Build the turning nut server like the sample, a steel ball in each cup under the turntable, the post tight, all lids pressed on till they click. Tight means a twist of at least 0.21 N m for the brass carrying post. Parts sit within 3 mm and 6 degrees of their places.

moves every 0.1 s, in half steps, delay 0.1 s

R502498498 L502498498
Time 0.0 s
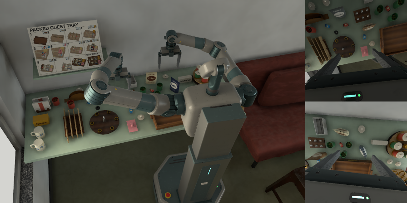C549 R543833630500600499598500520128e625788626 L458820553500600500598500520128e445735470

R514498498e508494502
R532498496e530480508
R558498494e562464512 Le498500504
R580496492e586448514
R584500492e588444510
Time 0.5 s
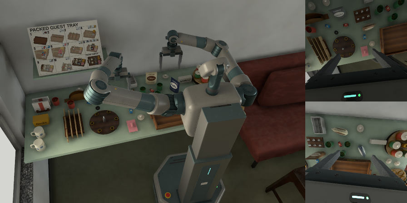C549 R548833629500600500598500520128e633783627 L457820553500600500598500520128e445735470

R572496494500500500500e576456506
R548498494e544472502
R526498496500500500500e524494502
Re506498500
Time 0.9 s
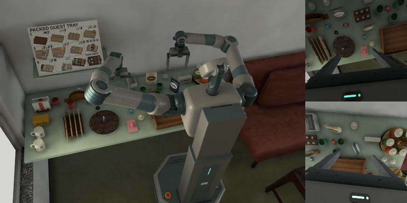C549 R559833628500600500598500520128e643777628 L458819553500600500598500520128e445735470

hold
L504498498
hold
hold
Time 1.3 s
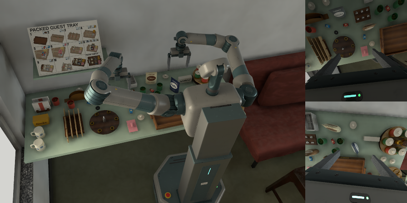C549 R560833628500600500598500520128e644776628 L458820553500600500598500520128e445735470

hold
R504498498
R504496496
hold
hold
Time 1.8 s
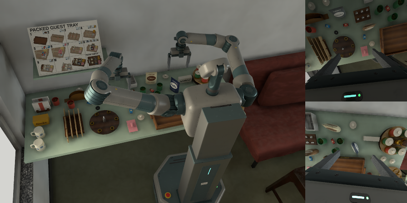C549 R560833628500600500598500520128e644776628 L458820553500600500598500520128e445735470

hold
hold
B499503502
B497510507
B493521514
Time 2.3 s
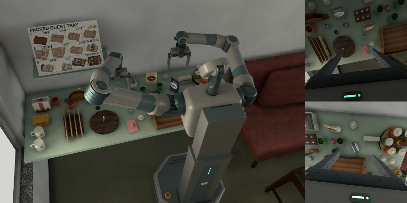C549 R559833628500600500598500520128e644776628 L457819552500600500598500520128e445735470

B490532521
B486543528
B483551534
B480557538
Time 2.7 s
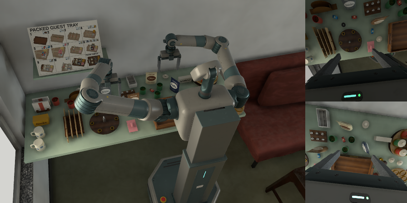C549 R533833615500600500596500528128e616776622 L437820532500600500596500528128e431735448

B479561542
B478564544
B478565545
B478564544
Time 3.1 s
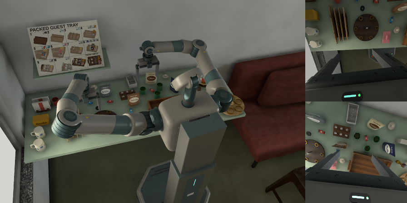C549 R499833595500600500593500538128e587776613 L413820502500600500593500538128e419735423

B478561542
B480557539
B483551535
B486543529
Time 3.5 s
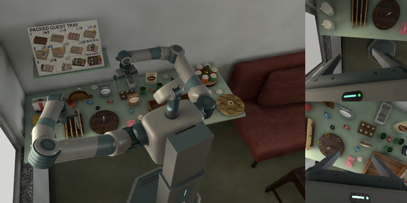C549 R465833569500600500587500549128e550776597 L391820466500600500587499549128e406735388

B489533522
B493523516
B496512509
hold
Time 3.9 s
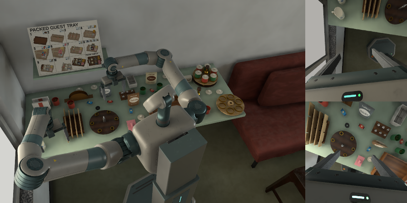C549 R449833554500600500584500554128e530776586 L381820448500600500584499554128e400735368

hold
hold
hold
hold
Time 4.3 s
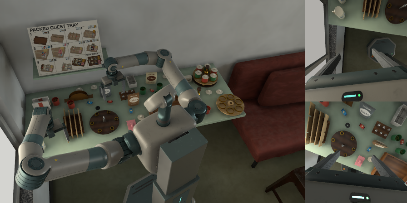C549 R450833555500600500584500554128e528776585 L381819448500600500584500554128e400735366

hold
hold
hold
R522498504500508500500
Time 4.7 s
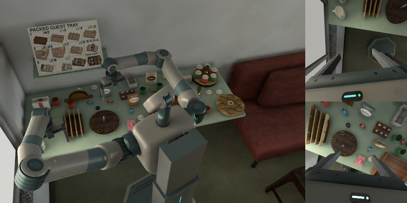C549 R449833554500600500584500554128e528776585 L381820447500600500584500554128e400735366

R544498510500516500500
R576500520500528500500
R600502529500536500460
R614504541500542500460
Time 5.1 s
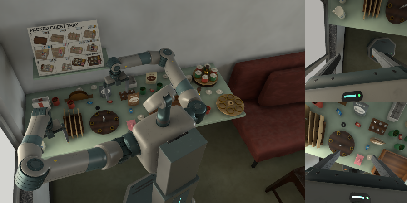C549 R459833557500600501591500542126e537777589 L381820448500600500584500554128e400735366

R616506553500544500460
R610510567498546500460
R600514579498546500460
R583518596498546500474
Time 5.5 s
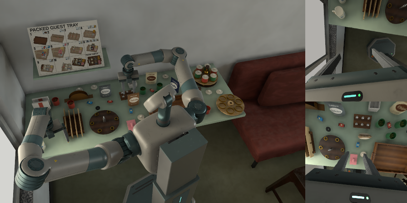C549 R478835567499600500599501517046e558779594 L381820448500600500584500554128e399735366

R563524610500546498500e580512510
R535530620500548498500
R511536626500548498500
R489546624502546500500
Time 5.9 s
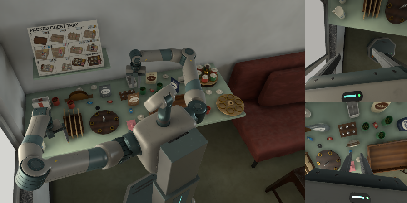C549 R485839584500600499600500493030e568780595 L381819448500600500584500554128e399735366

R475558618502544500500
R463572608502540502500
R459584596502536502500
R460600578504532502500
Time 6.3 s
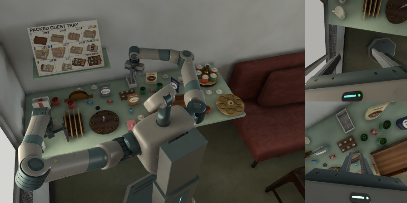C549 R480851605500600499594499466030e564788595 L381820448500600500584500554128e399735366

R466610560504526500500
R476614540
R484604522502508502500
R494580510502504502500
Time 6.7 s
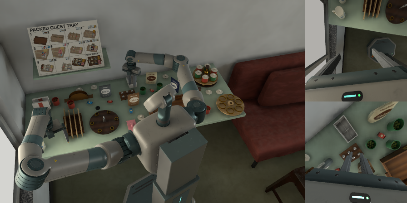C549 R476869614501600499589499455030e558797594 L381820448500600500584500554128e400735366

R498550502
R500526500
hold
R500504498
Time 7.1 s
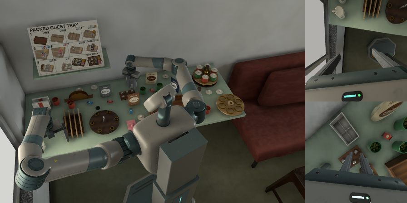C549 R475876615500600500589500454030e557801594 L381820448500600500584500554128e400735366

hold
hold
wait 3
R504514502
R506532506
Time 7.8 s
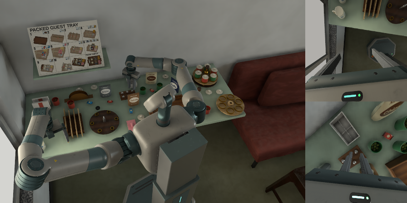C549 R475877614500600500589500454030e557801594 L381820448500600500584500554128e400735366

R506544506
R504544504
R502530500
R502518498
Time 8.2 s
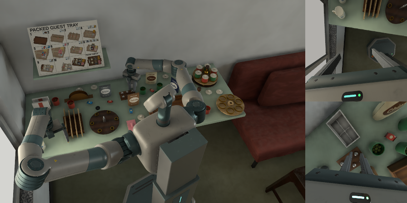C549 R475884615500600500589500454030e557805593 L381820448500600500584500554128e399735366

hold
R502502500
hold
R502500500500500500483
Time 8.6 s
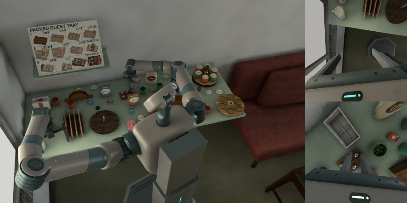C549 R475885615500600500589500454030e557806593 L381820448500600500584500554128e399735366

hold
hold
hold
hold
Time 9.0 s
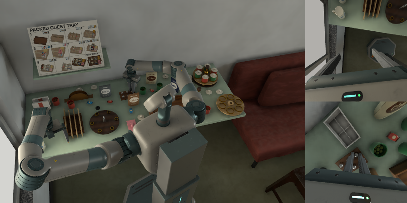C549 R475886615500600500589500454017e557806593 L381820448500600500584500554128e399735366

hold
hold
R504496500500500502495
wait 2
R502498498
hold
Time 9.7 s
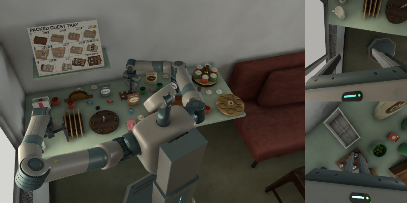C549 R475885615500600500589500454016e557806593 L381820448500600500584500554128e400735366

hold
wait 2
R500498498
hold
hold
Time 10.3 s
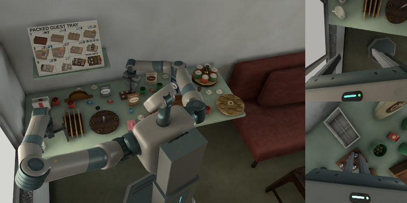C549 R475885615500600500589500454016e557806593 L381820448500600500584500554128e400735366

hold
hold
R504478500
R504454498
R504418492
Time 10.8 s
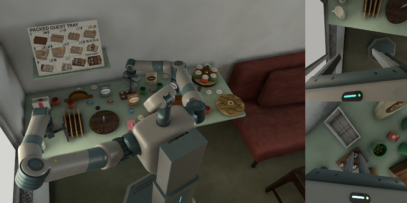C549 R475883615499600500589501454016e557805593 L381820448500600500584500554128e399735366

R504394480
R504378462
R502380442e504432506
R498396418e500442502 Le496502504
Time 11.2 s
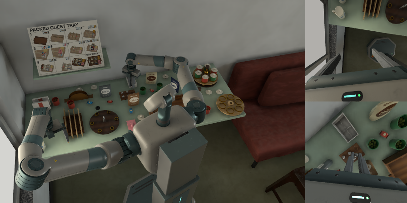C549 R475867611499600501589501454016e559798594 L381820448500600500584500554128e400735366

R493416398
R481442380
R469466374
R451486374
